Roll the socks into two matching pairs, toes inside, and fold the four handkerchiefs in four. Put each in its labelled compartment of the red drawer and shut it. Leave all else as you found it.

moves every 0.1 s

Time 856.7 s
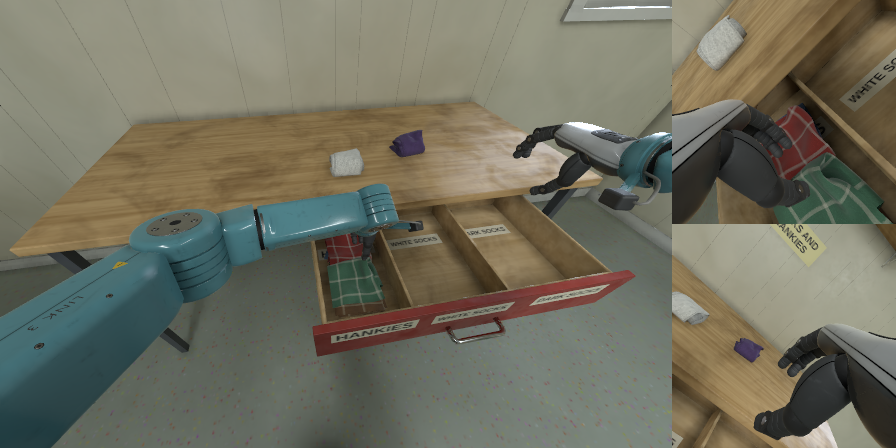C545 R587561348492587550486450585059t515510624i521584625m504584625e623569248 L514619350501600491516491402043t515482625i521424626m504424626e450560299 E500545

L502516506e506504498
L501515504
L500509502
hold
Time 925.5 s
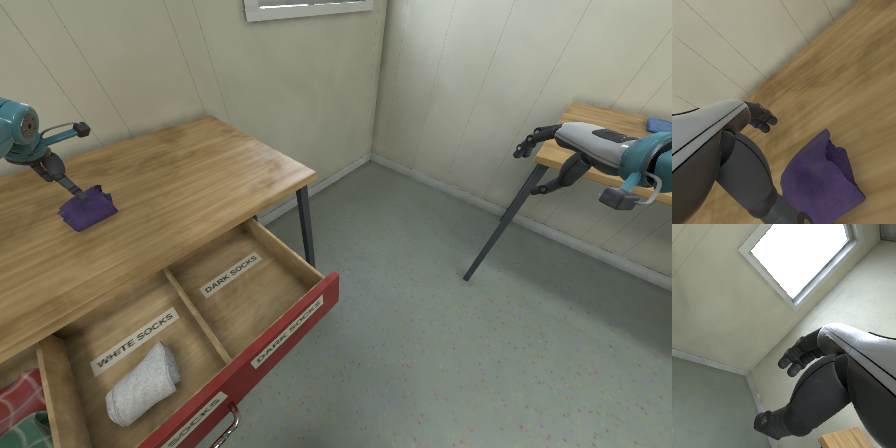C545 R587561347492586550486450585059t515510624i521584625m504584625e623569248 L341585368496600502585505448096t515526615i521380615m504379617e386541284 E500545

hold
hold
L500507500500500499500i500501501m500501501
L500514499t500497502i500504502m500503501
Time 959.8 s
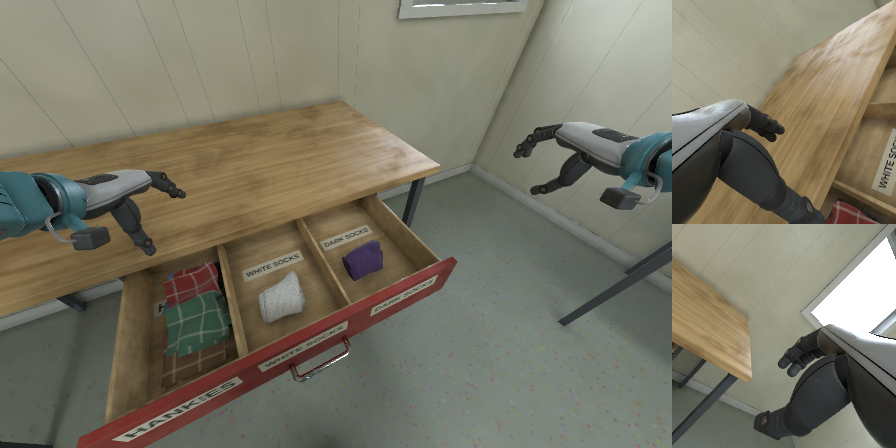C545 R587561347492587549486450585059t515510624i521584625m504584625e623569248 L421573329503596526491526404096t515510623i521396625m504395625e362537244 E500545

B466529575
B467527573
B469526570
B472524564
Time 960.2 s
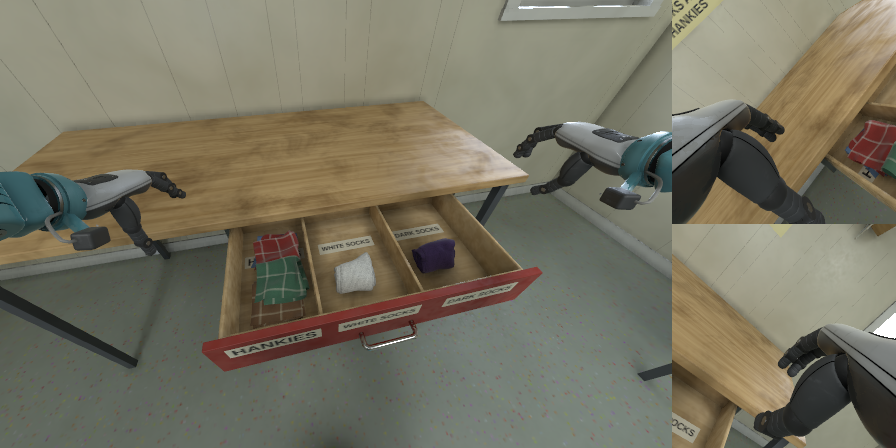C545 R587561347492587549486450585059t515510624i521584625m504584625e623569248 L421573329503596526491527404096t515510623i521396625m504395625e363537245 E500545

B475522557
B479519548
B483515539
B488511529
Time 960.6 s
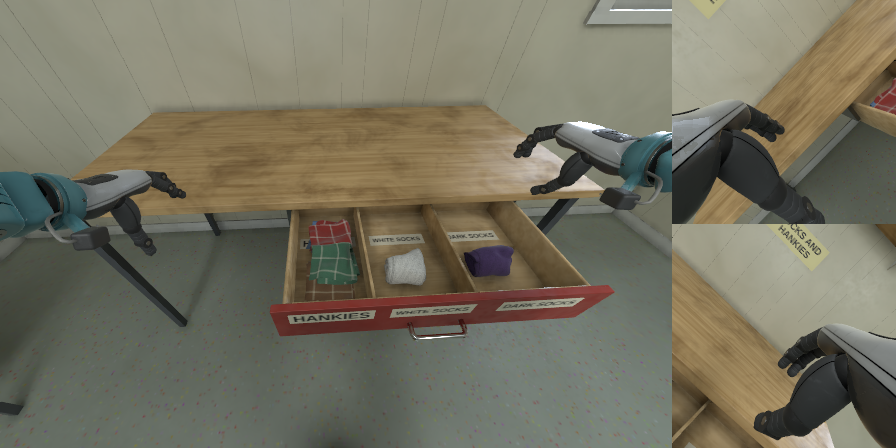C545 R587561347492587550486450585059t515510624i521584625m504584625e623569248 L422573329503596526491527404096t515510623i521396625m504395625e363537245 E500545

B492507519
B497503508
hold
hold
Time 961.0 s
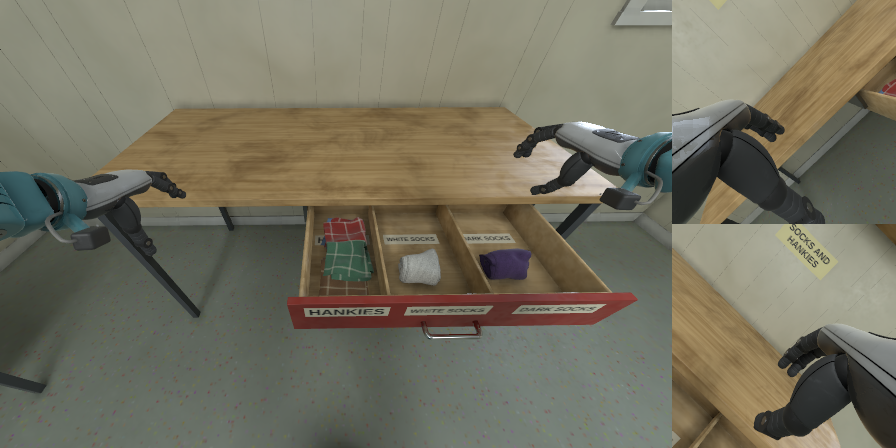C545 R587561347492586550486450585059t515510624i521584625m504584625e623569248 L421573329503596526491526404096t515510623i521396625m504395625e362537245 E500545

hold
hold
hold
hold
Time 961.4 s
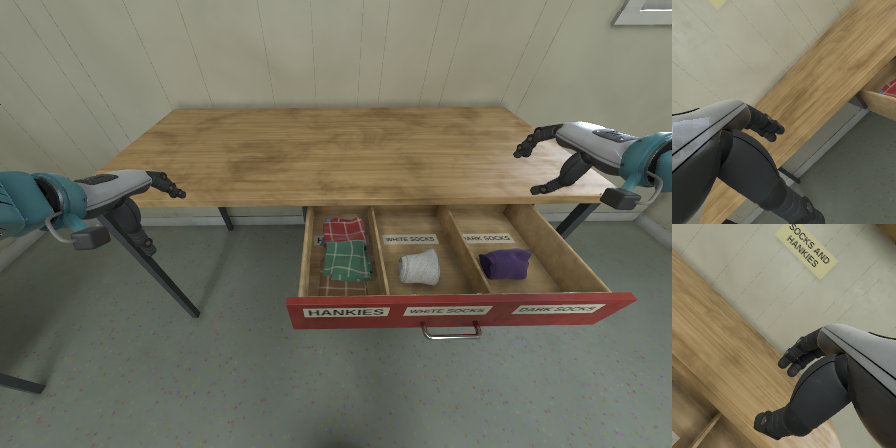C545 R587561347492586550486450585059t515510624i521584625m504584625e623569248 L421573329503596526491526404096t515510623i521396625m504395625e362537245 E500545

R501509495503500500500t500501500i500499500m500499500
R502519490505500501500t500502500i500497500m500498500
R502525486506501501500t500506500
R501525484507501502500t500502500m500498500
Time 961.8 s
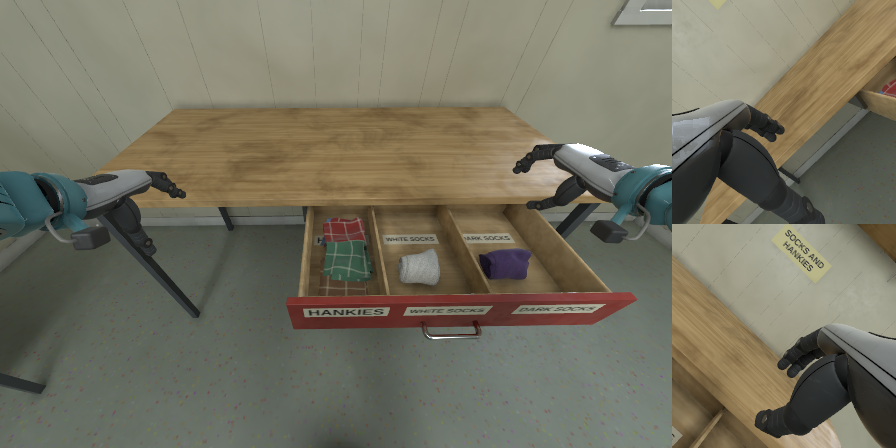C545 R588569343491582556487443581054t515513624i521582625m504582625e622574240 L421573329503596526491526404096t515510623i521396625m504395625e362537245 E500545

R500526482508500502500t500505500i500496500m500498500
R500527481508500501500t501513498i500490499m500495499
R500527479509501501500t500502500i500497500m500497500
R499527477509501501500t500507499i500495499m500496500
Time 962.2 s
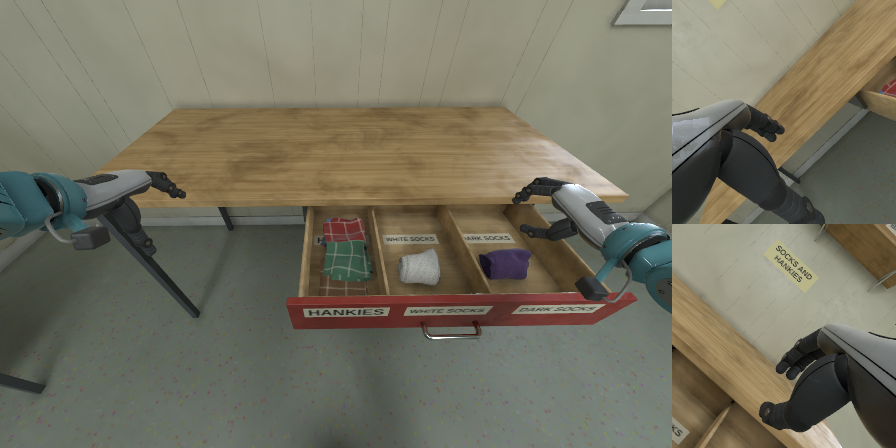C545 R588580335490574566489433573042t515520624i521576625m504578625e616587224 L421573329503596526491526404096t515510623i521396625m504395625e362537245 E500545

R499526475508501501500t500496501i500502501m500498501
R497524473508502501500t500498500i500500501
R495522469508502501500i500501500m500499500
R492520466507502501500t500499500i500499500
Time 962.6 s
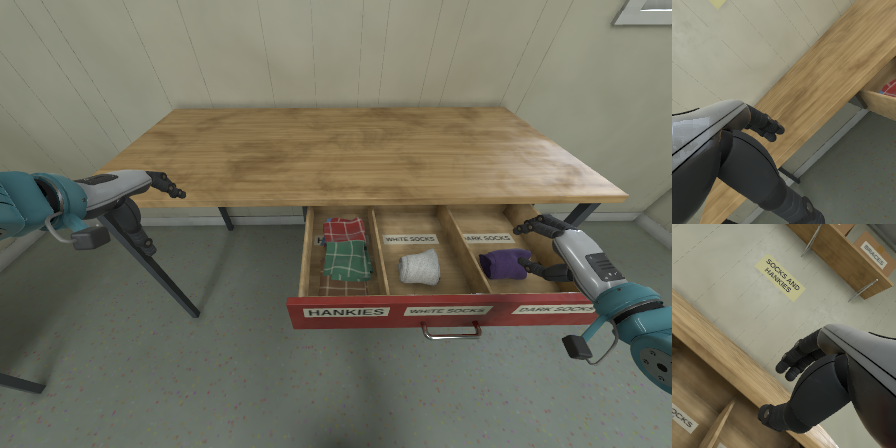C545 R586589323491566575491424565043t515518624i521576625m504576625e605594205 L421573329503596526491526404096t515510623i521396625m504395625e362537245 E500545

R490518464506502501500m500499500
R488518464506502501500t500501500i500499500m500498500
R486519465506502501500t500504500i500497500
R484520468506501501500t500501500i500498500m500498500
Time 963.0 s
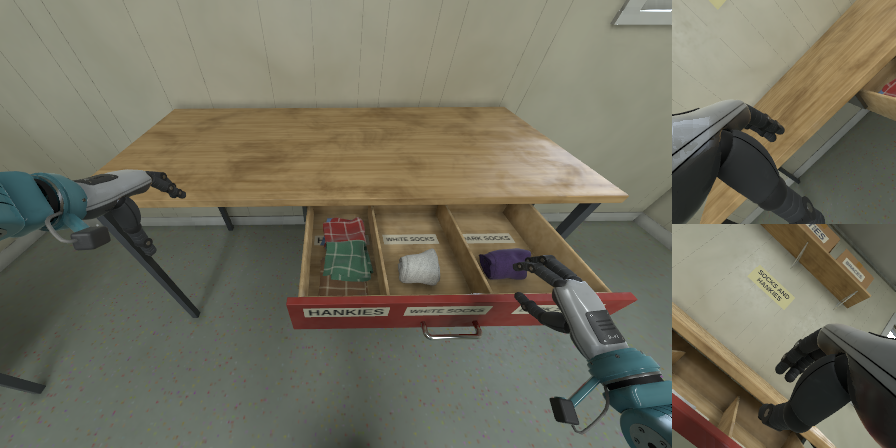C545 R580597308493558581494419558039t515520624i521574626m504574625e593592186 L421573329503596526491526404096t515510623i521396625m504395625e362537245 E500545

R482522472505502501500t500503500i500497500
R482525474504502501500t500508499i500494499m500497499
R481527477504502500500t500501500i500499500m500499500
R480528479503502500500i500501500
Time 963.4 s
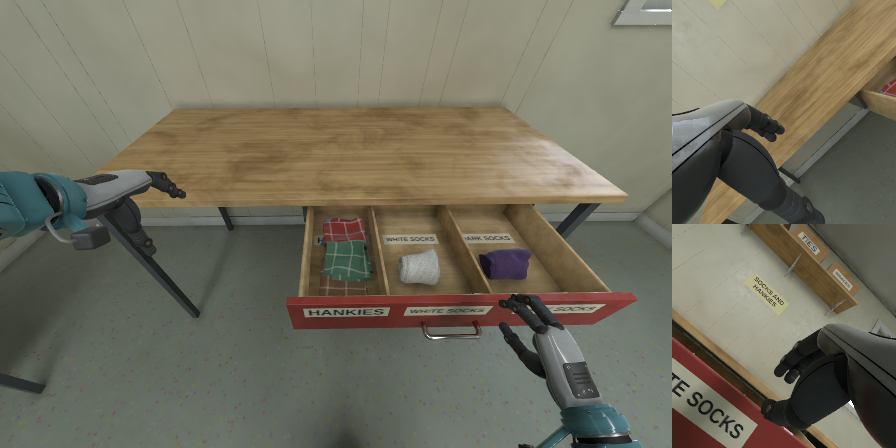C545 R572607297495552585497415552033t515524624i521570625m504572625e583588175 L421573329503596526491526404096t515510623i521396625m504395625e362537245 E500545

R481528484503502501500
R483528489502502501500t500499500m500499500
R485529494501501500500
R487529497500501500500t500499500m500501500
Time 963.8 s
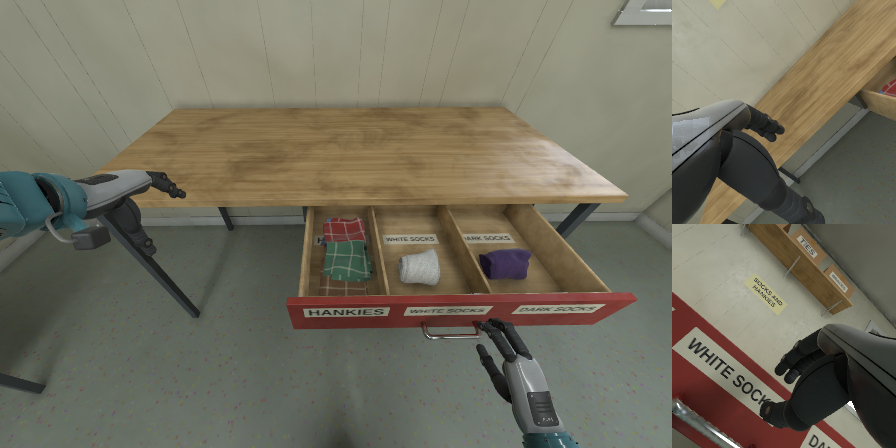C545 R565619293498550587498413550035t515522624i521572625m504572625e576590173 L421573329503596526491526404096t515510623i521396625m504395625e362537245 E500545

R489528499500501500500t500503500i500497500m500499500
R490526500500501500500t500501500i500499500
R491525502499501500500t500504500i500497500
R493522503499501500500t500499500i500501500
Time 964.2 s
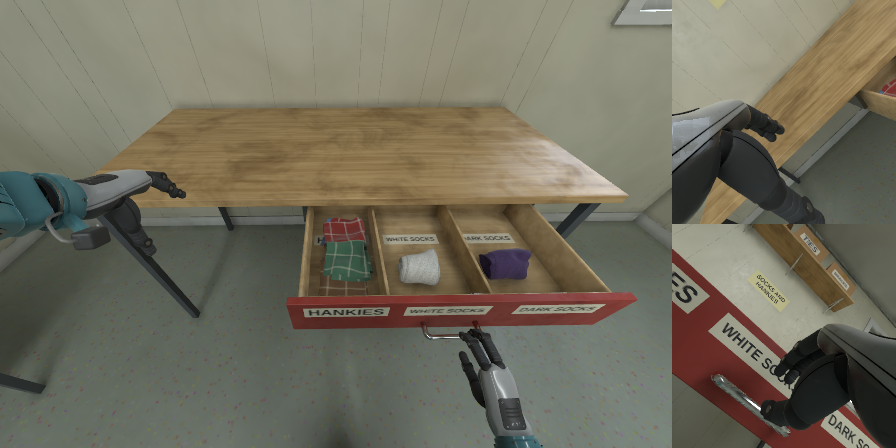C545 R561630293499550587499413550031t515524624i521570625m504571625e572594177 L421573329503596526491526404096t515510623i521396625m504395625e362537245 E500545

R496514502
hold
hold
R500500500
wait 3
R501501500
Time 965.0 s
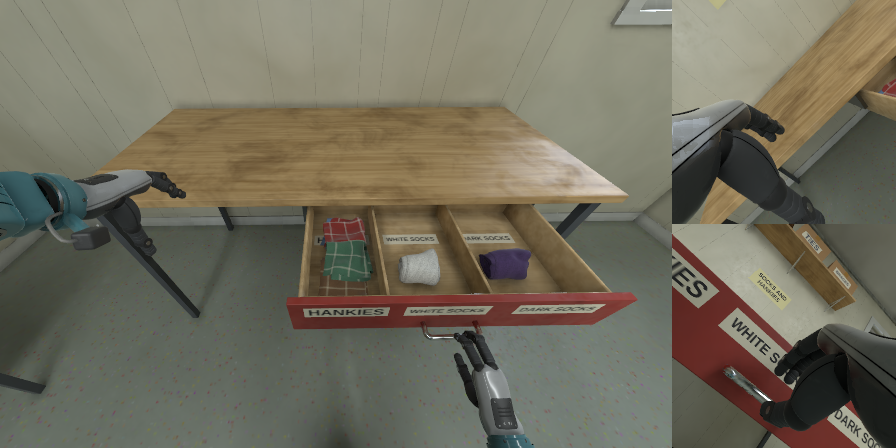C545 R561633294499550586500414550034t515522624i521571625m504571625e571596178 L421573329503596526491526404096t515510623i521396625m504395625e362537245 E500545

hold
hold
hold
R500502505t500501500i500498500
R500505509t500506499i500496499m500498499
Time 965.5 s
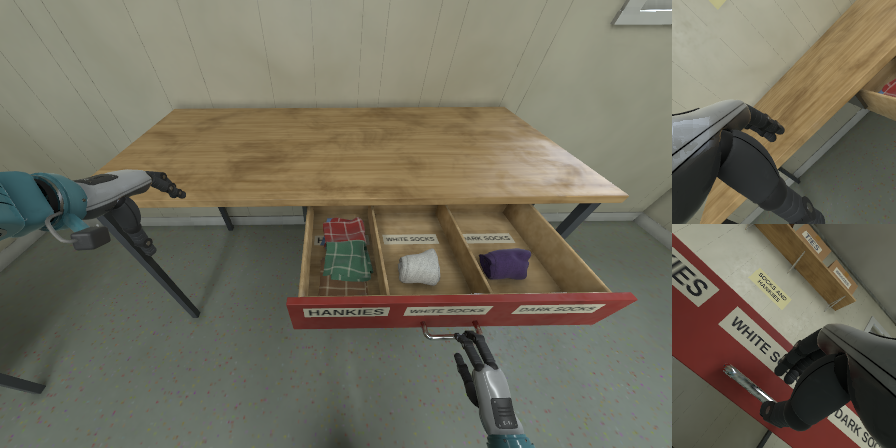C545 R561633294499550586499414550034t515522624i521571625m504571625e571596179 L421573329503596526491526404096t515510623i521396625m504395625e362537245 E500545

R500507511t500501500i500499500m500499500
R500507511t500507499i500496499m500498500
R500506512t500499501i500501501m500499501
R499506512t500503500i500498500m500499500
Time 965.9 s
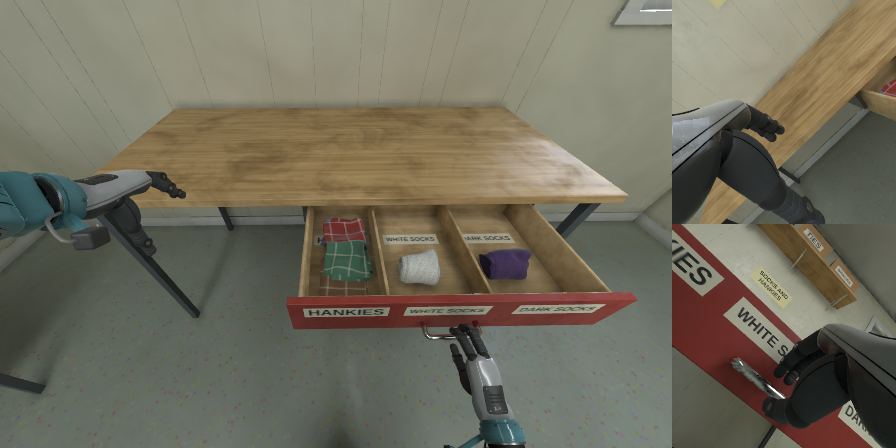C545 R561636299499550587499413550026t515527623i521567625m504569625e571600183 L421573329503596526491526404096t515510623i521396625m504395625e362537245 E500545

R499507511t501509498i500494499m500497499
R500506510t500499500i499500500m500499500
R500503506i500502501
R500501502i500504501
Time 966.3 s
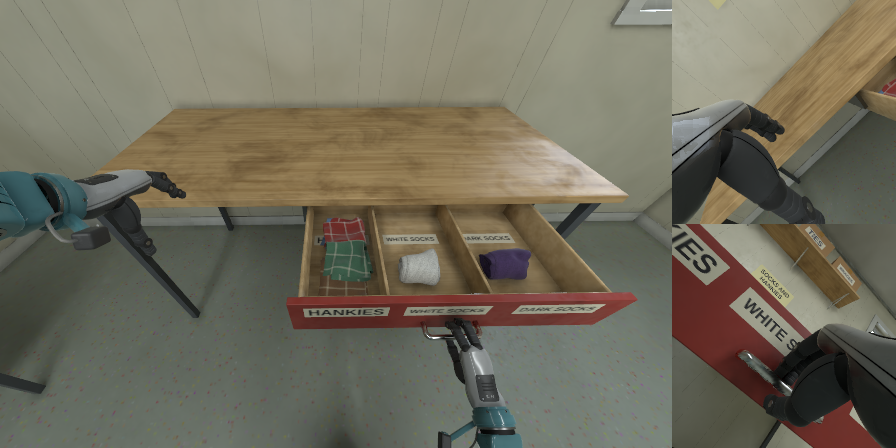C545 R561638303499550586500414550024t515528623i521567625m504568625e570602187 L421573329503596526491526404096t515510623i521396625m504395625e362537245 E500545

Rt500497501
Rt500501501i500498500m500497500
Rt500503500i500496499m500499500
Rt501512497i500491498m500496499
Rt500501500i500499500m500499500
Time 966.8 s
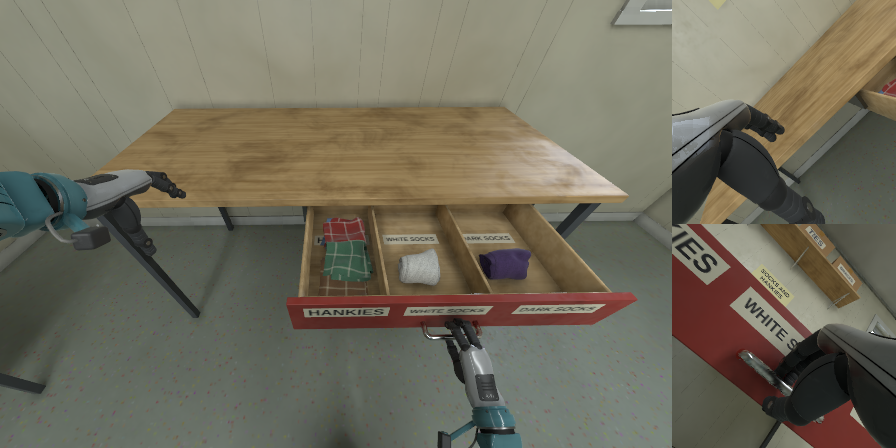C545 R561638303499550586500414550020t515530624i521564625m504566625e570603187 L421573329503596526491526404096t515510623i521396625m504395625e362537245 E500545

Rt500500501i500500501m500498501
Rt500499500i500501500m500500501
Rt501512497i500492498m500496499
Rt500503499i500498499m500498499
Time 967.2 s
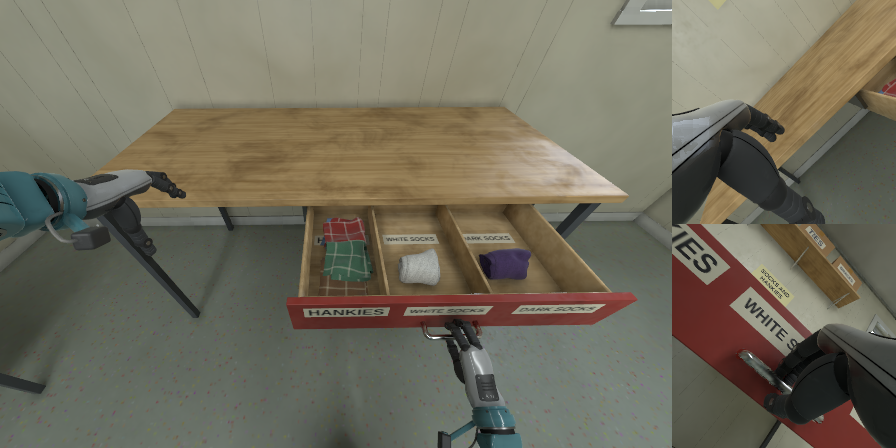C545 R561638303499550586500414550015t516533623i521561624m504564625e570603187 L421573329503596526491526404096t515510623i521396625m504395625e362537245 E500545

Rt500508498i500495499m500496498
Rt499493502i500501502m500497501
Rt501506498i500496499m500497499
Rt502520492i499487495m500493497
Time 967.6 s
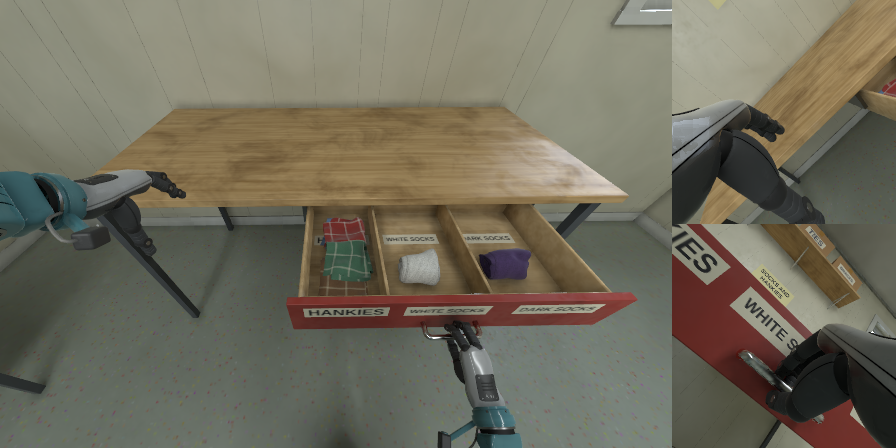C545 R561638303499550586500414550009t515535623i521559625m504560625e570603187 L421573329503596526491526404096t515510623i521396625m504395625e362537245 E500545

Rt503527489i499483493m500491496
Rt503525488i499486494m500492497
Rt504526487i499486493m500494498
Ri499485493
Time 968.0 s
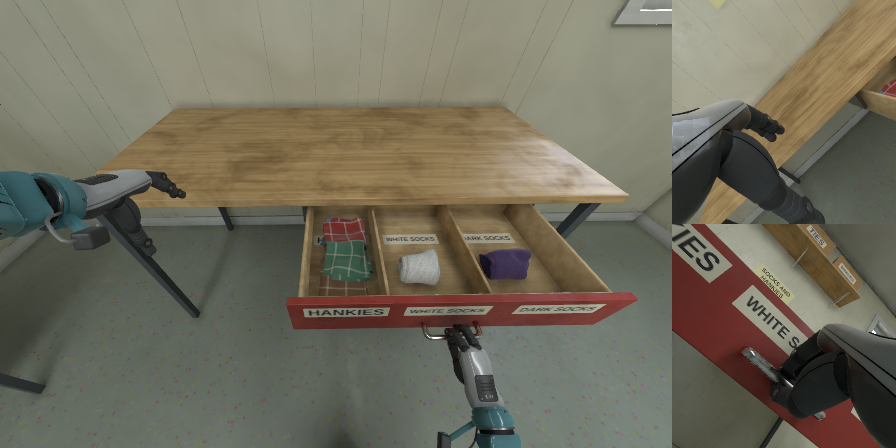C545 R561639303499551586500414551000t516543621i519552622m504552621e570603187 L421573329502596526491526404096t515510623i521396625m504395625e362537245 E500545

Rt503523489i501486494
Rt503520491i501489495m501498500
Rt503523489i496488495
Rt504528485i495486493m500497499
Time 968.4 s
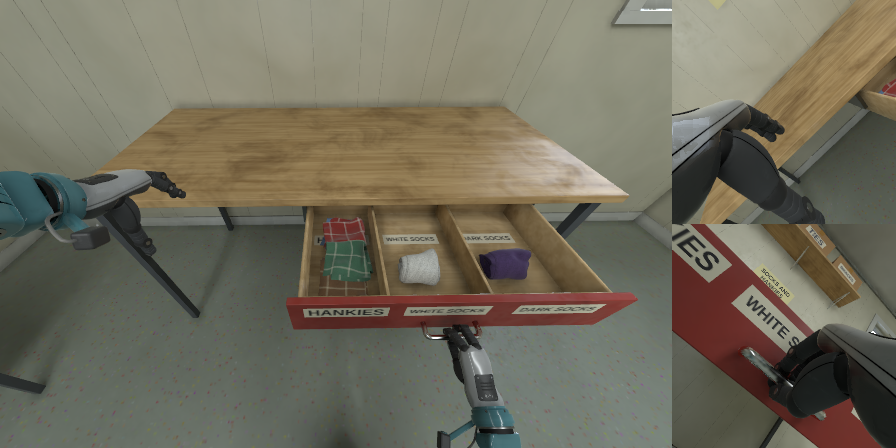C545 R561639303499550586500414550000t515543622i522551623m505550622e570603187 L421573329502596526491526404096t515510623i521396625m504395625e362537244 E500545

Ri498484492m500496498
Rt506530484i500483491m500495498
hold
Ri499483491m500495498
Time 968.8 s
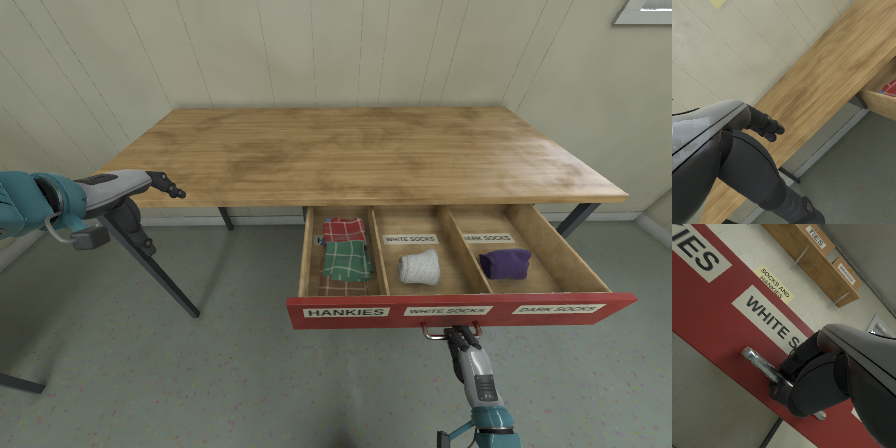C545 R561639303499550586500414550000t515543622i521550623m504549622e570603187 L421573329502596526491526404096t515510623i521396625m504395625e362537244 E500545

Rt505531484
hold
Rt505531483i498482491
Rt506532483m501495498
R500497500t506532482
R500497501m501495497
R500497503t506533482i498482490m500495497
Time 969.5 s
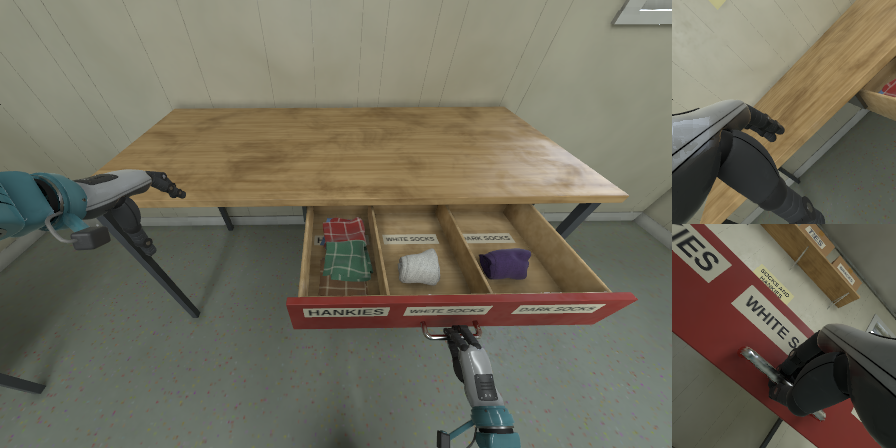C545 R561639304499550587500413550000t515542622i521549623m505548622e570603188 L421573329502596526491526404096t515510623i521396625m504395625e362537245 E500545

R500497506
R500497508
R500497509
R500497510
